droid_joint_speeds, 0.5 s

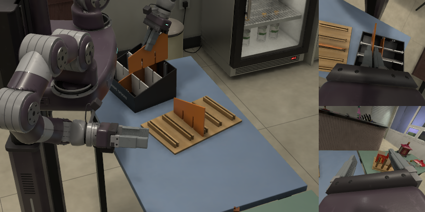R joints 104 66 31 133 -96 -77 105, 256 -298 296, 100 -1 -7, 2 -91 41, 94. L joints 38 34 24 110 0 41 0, 233 324 232, -39 -31 -87, -63 77 0, 8. Torso joints 877. Base. Camera 336 -1413 1187, -3 82 -58, 100 3 0

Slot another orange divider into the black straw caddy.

[0.00, 0.00, 0.00, 0.00, 0.00, 0.00, 0.00, 0.00, 0.01, 0.03, -0.06, 0.07, -0.08, -0.03, -0.02, 1.00, 0.000, 0.000, 0.000, 0.000]
